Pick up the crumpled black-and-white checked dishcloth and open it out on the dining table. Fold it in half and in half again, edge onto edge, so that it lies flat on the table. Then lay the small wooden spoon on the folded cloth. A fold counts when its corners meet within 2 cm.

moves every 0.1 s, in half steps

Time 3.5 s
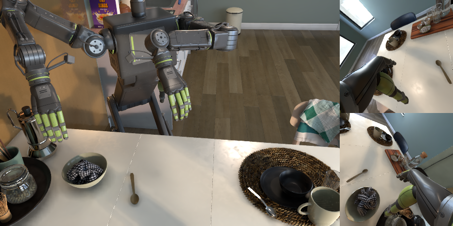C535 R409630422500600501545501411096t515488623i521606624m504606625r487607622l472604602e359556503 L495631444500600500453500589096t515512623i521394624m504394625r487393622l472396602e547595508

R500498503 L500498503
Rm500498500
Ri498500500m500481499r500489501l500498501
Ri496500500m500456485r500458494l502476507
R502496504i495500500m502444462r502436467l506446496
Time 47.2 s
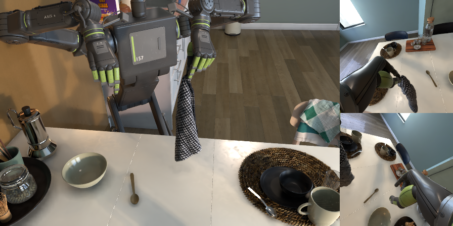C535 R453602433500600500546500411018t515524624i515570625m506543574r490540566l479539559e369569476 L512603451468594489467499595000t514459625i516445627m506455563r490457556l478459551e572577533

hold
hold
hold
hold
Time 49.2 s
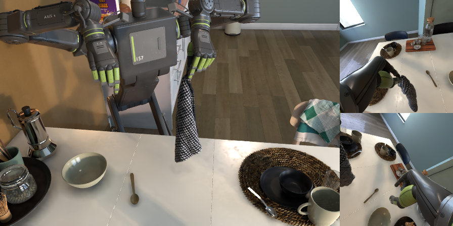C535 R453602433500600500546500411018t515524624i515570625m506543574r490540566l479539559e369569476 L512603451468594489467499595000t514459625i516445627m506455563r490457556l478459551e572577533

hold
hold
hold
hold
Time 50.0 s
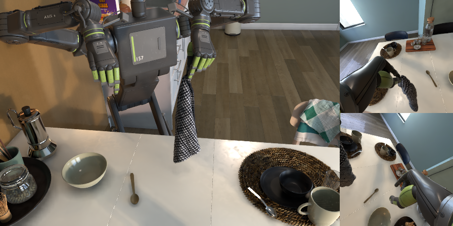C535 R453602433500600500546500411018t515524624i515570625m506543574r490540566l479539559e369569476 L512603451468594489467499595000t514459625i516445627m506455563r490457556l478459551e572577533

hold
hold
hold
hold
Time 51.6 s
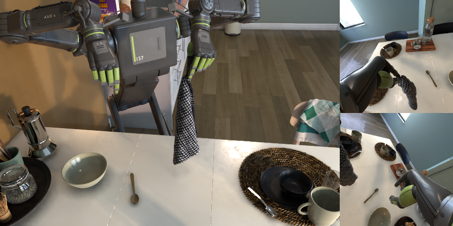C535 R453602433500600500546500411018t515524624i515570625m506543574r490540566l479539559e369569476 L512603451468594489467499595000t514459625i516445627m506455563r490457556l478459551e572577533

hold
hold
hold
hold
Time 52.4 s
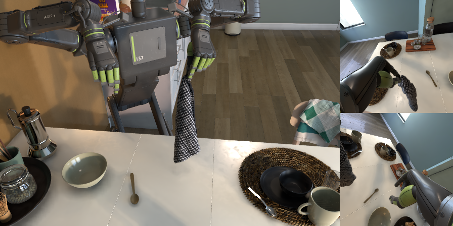C535 R453602433500600500546500411018t515524624i515570625m506543574r490540566l479539559e369569476 L512603451468594489467499595000t514459625i516445627m506455563r490457556l478459551e572577533

hold
hold
hold
hold
hold
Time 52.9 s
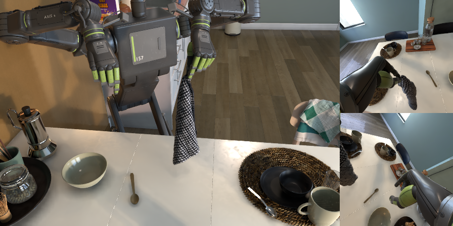C535 R453602433500600500546500411018t515524624i515570625m506543574r490540566l479539559e369569476 L512603451468594489467499595000t514459625i516445627m506455563r490457556l478459551e572577533

hold
hold
hold
hold
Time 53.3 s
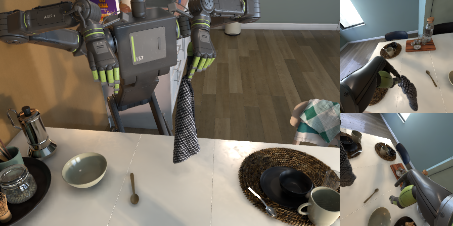C535 R453602433500600500546500411018t515524624i515570625m506543574r490540566l479539559e369569476 L512603451468594489467499595000t514459625i516445627m506455563r490457556l478459551e572577533

hold
hold
hold
hold
hold
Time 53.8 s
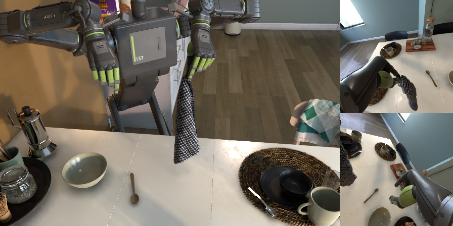C535 R453602433500600500546500411018t515524624i515570625m506543574r490540566l479539559e369569476 L512603451468594489467499595000t514459625i516445627m506455563r490457556l478459551e572577533

hold
hold
hold
hold
hold
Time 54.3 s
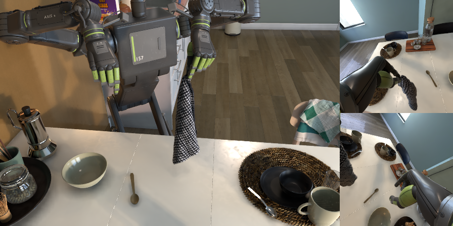C535 R453602433500600500546500411018t515524624i515570625m506543574r490540566l479539559e369569476 L512603451468594489467499595000t514459625i516445627m506455563r490457556l478459551e572577533

hold
hold
hold
hold
hold
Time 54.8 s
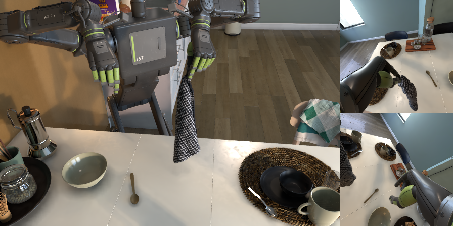C535 R453602433500600500546500411018t515524624i515570625m506543574r490540566l479539559e369569476 L512603451468594489467499595000t514459625i516445627m506455563r490457556l478459551e572577533

hold
hold
hold
hold
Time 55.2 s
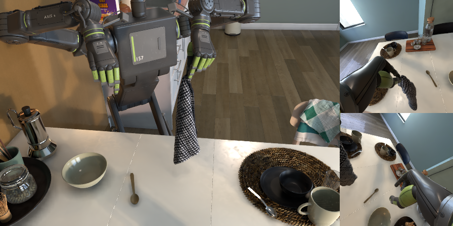C535 R453602433500600500546500411018t515524624i515570625m506543574r490540566l479539559e369569476 L512603451468594489467499595000t514459625i516445627m506455563r490457556l478459551e572577533

hold
hold
L507498495498504496500
L510500485496508489500
L515500476494514485500
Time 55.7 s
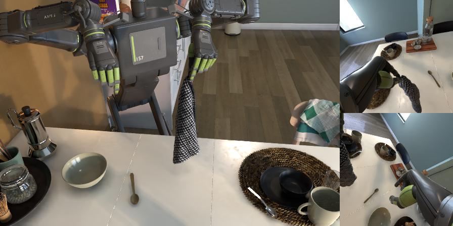C535 R453602433500600500546500411018t515524624i515570625m506543574r490540566l479539559e369569476 L514603449472595489471503596000t514459625i516445627m506455563r490457556l478459551e572577532

L518500469493518481500
L522500464492520478500
L524500462492522475500
L522500461492522475500
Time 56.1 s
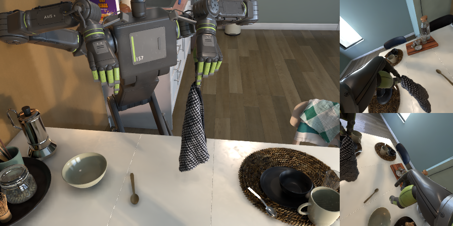C535 R453602433500600500546500411018t515524624i515570625m506543574r490540566l479539559e369569476 L519604440487598488488511599000t514459625i516445627m506455563r490457556l478459551e569578529

L522502461491522477500
L524502462491522477500
L524502462491522474500
L524500462489522475500
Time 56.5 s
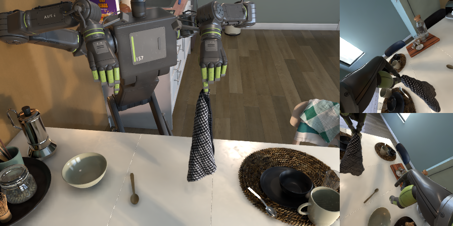C535 R453602433500600500546500411018t515524624i515570625m506543574r490540566l479539559e369569476 L524605431503598482507517598000t515459625i516445627m506455563r490457556l478459551e567579525

L524500462491522477500
L522500464492520478500
L520502467492518478500
L514500477493516484500
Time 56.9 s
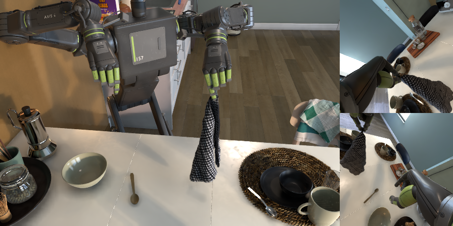C535 R453602433500600500546500411018t515524624i515570625m506543574r490540566l479539559e369569476 L529606422515596476525520595000t515458625i516445627m506455563r490457556l478459551e564581522

L512498486495510491500
L507498495497504495500
hold
hold
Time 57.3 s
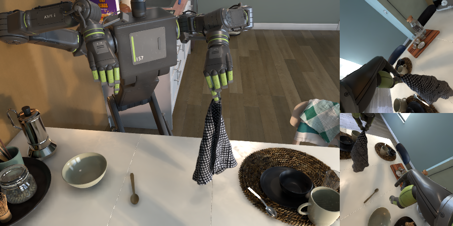C535 R453602433500600500546500411018t515524624i515570625m506543574r490540566l479539559e369569476 L530606421518595474528520594000t515458625i516445627m506455563r490457556l478459551e563581521

hold
hold
hold
L500496503
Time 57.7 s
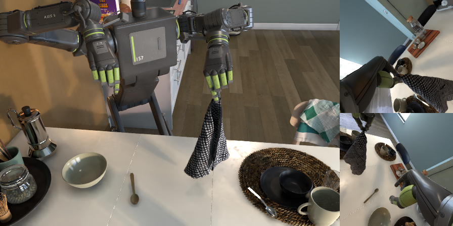C535 R453602433500600500546500411018t515524624i515570625m506543574r490540566l479539559e369569476 L530606421518595474528520594000t515458625i516445627m506455563r490457556l478459551e563581521

hold
L499496504
L501496506
L502496504
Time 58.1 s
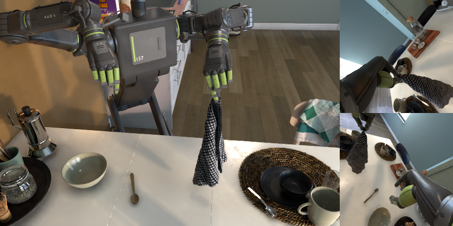C535 R453602433500600500546500411018t515524624i515570625m506543574r490540566l479539559e369569476 L530605421518595474528520594000t515458625i516445627m506455563r490457556l478459551e563581521

hold
hold
hold
hold
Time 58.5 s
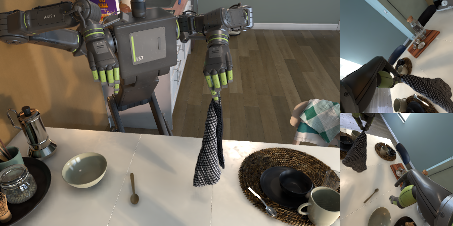C535 R453602433500600500546500411018t515524624i515570625m506543574r490540566l479539559e369569476 L530605421518595474528520594000t515458625i516445627m506455563r490457556l478459551e563581521

hold
hold
hold
hold
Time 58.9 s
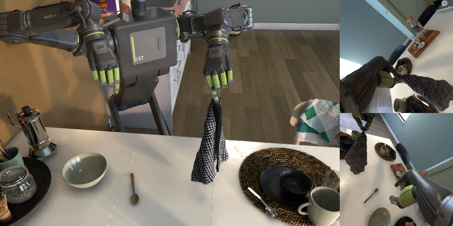C535 R453602433500600500546500411018t515524624i515570625m506543574r490540566l479539559e369569476 L530605421518595474528520594000t515458625i516445627m506455563r490457556l478459551e563581521

hold
hold
hold
hold
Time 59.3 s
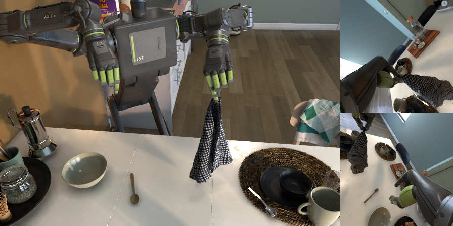C535 R453602433500600500546500411018t515524624i515570625m506543574r490540566l479539559e369569476 L530605421518595474528520594000t515458625i516445627m506455563r490457556l478459551e563581521

hold
hold
hold
hold
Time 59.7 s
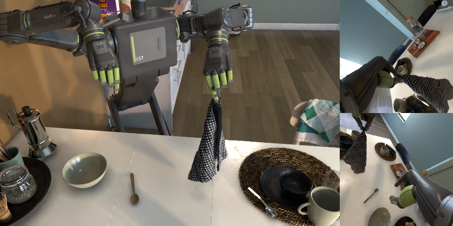C535 R453602433500600500546500411018t515524624i515570625m506543574r490540566l479539559e369569476 L530605421518595474528520594000t515458625i516445627m506455563r490457556l478459551e563581521

hold
hold
hold
hold
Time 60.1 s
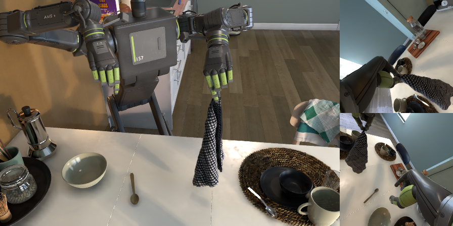C535 R453602433500600500546500411018t515524624i515570625m506543574r490540566l479539559e369569476 L530605421518595474528520594000t515458625i516445627m506455563r490457556l478459551e563581521

hold
hold
hold
hold
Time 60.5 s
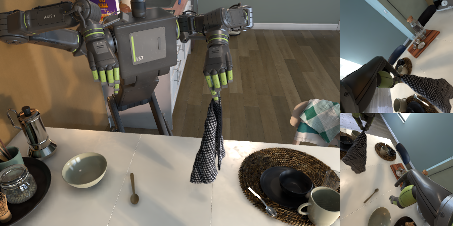C535 R453602433500600500546500411018t515524624i515570625m506543574r490540566l479539559e369569476 L530605421518595474528520594000t515458625i516445627m506455563r490457556l478459551e563581521

hold
hold
hold
hold
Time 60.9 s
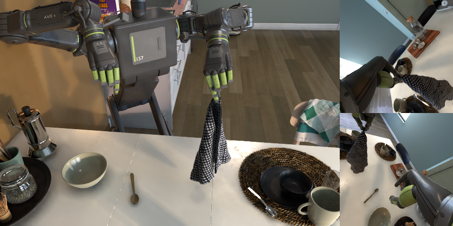C535 R453602433500600500546500411018t515524624i515570625m506543574r490540566l479539559e369569476 L530605421518595474528520594000t515458625i516445627m506455563r490457556l478459551e563581521

hold
hold
hold
hold
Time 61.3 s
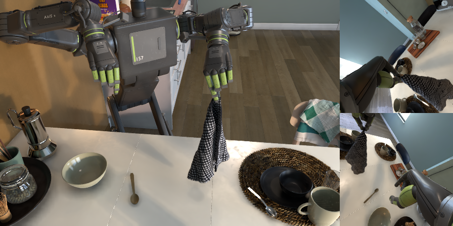C535 R453602433500600500546500411018t515524624i515570625m506543574r490540566l479539559e369569476 L530605421518595474528520594000t515458625i516445627m506455563r490457556l478459551e563581521

hold
hold
hold
hold
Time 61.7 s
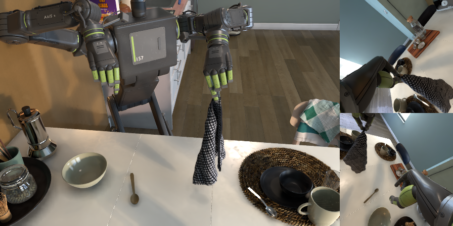C535 R453602433500600500546500411018t515524624i515570625m506543574r490540566l479539559e369569476 L530605421518595474528520594000t515458625i516445627m506455563r490457556l478459551e563581521

hold
hold
hold
hold
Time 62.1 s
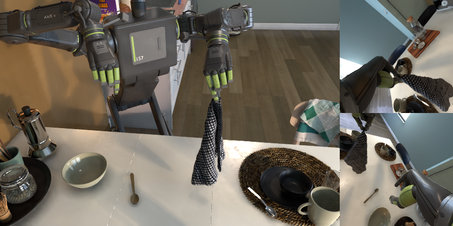C535 R453602433500600500546500411018t515524624i515570625m506543574r490540566l479539559e369569476 L530605421518595474528520594000t515458625i516445627m506455563r490457556l478459551e563581521

hold
hold
hold
hold
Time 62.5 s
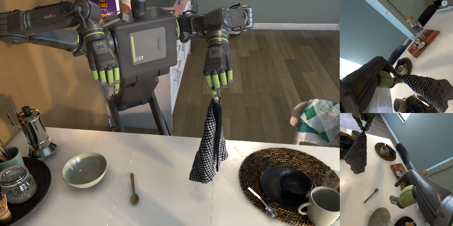C535 R453602433500600500546500411018t515524624i515570625m506543574r490540566l479539559e369569476 L530605421518595474528520594000t515458625i516445627m506455563r490457556l478459551e563581521

hold
hold
hold
hold
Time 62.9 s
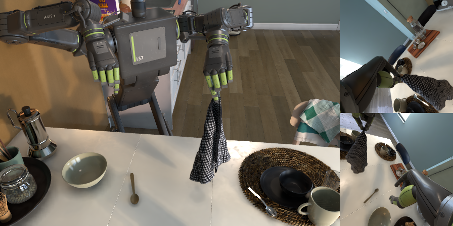C535 R453602433500600500546500411018t515524624i515570625m506543574r490540566l479539559e369569476 L530605421518595474528520594000t515458625i516445627m506455563r490457556l478459551e563581521

L492508516503504503500
L480520530506510502500
L467534546507514504500e520508514
L460544555509516505500
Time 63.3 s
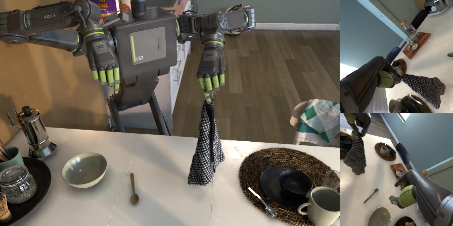C535 R453602433500600500546500411018t515524624i515570625m506543574r490540566l479539559e369569476 L524611428514596477535517592000t515458625i516445627m506455563r490457556l478459551e566583523

L455552557509516505500
L457558555509514505500
L458562554509510505500
L459564552509508502500
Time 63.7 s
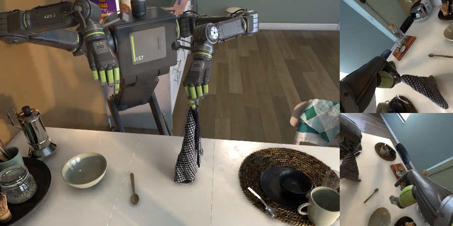C535 R453602433500600500546500411018t515524624i515570625m506543574r490540566l479539559e369568476 L515625439509598482543512590000t515458625i516445627m506455563r490457556l478459551e570587526

L461564550506506502500
L462566549506506502500
L465566549507506504500
L465568549507506504500
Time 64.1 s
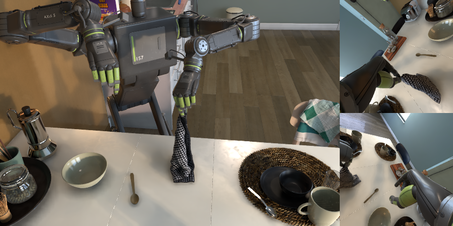C535 R453602433500600500546500411018t515524624i515570625m506543574r490540566l479539559e369569476 L506639449507599486547509588000t515459625i516445627m506455563r490457556l478459551e572593527

L462568549506504502500
L462568549506504502500
L462568549506506502500
L462568549506506502500
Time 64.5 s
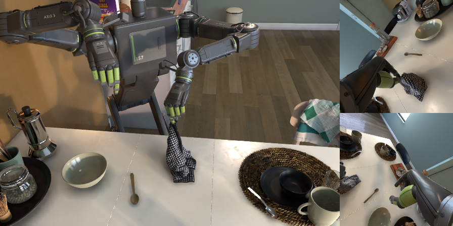C535 R453602433500600500546500411018t515524624i515570625m506543574r490540566l479539559e369568476 L498655460505599490550506587000t515458625i516445627m506455563r490457556l478459551e573601526

L462568549506506502500
L462568549506506502500
L463568547506506502500
L463566547506504502500
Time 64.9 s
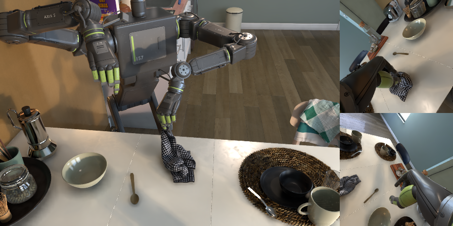C535 R453602433500600500546500411018t515524624i515570625m506543574r490540566l479539559e369568476 L489670470503600495553503585000t515458625i516445627m506455563r490457556l478459551e571610524

L462568549505504504500
L462566549505506504500
L464564546506506502500
L466562544506504502500
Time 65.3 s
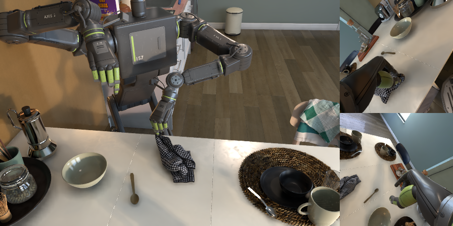C535 R453602433500600500546500411018t515524624i515570625m506543574r490540566l479539559e369568476 L481684480501600499556501583000t515459625i516445627m506455563r490457556l478459551e567622523

L473548535504504501500
L481534526
L491516514
hold
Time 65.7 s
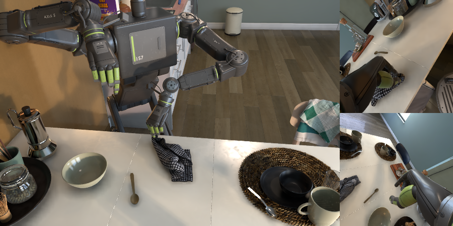C535 R453602433500600500546500411018t515524624i515570625m506543574r490540566l479539559e369568476 L477691484501600500557499582000t515459625i516445627m506455563r490457556l478459551e564628522

L500498503
hold
hold
hold
L502498501
hold
hold
L502498501
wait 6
R496496502
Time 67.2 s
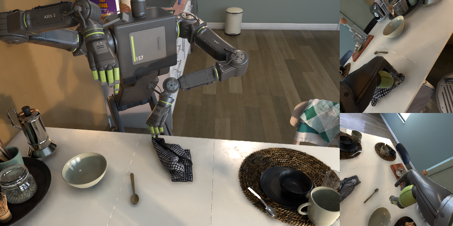C535 R453602433500600500546500411018t515524624i515570625m506543574r490540566l479539559e369568476 L477691484501600500557499582000t515459625i516445627m506455563r490457556l478459551e564628522

R492496501500502500500
R486498498e492500509
R481498495500504500500e487500513
R474496494498506499500e483502514
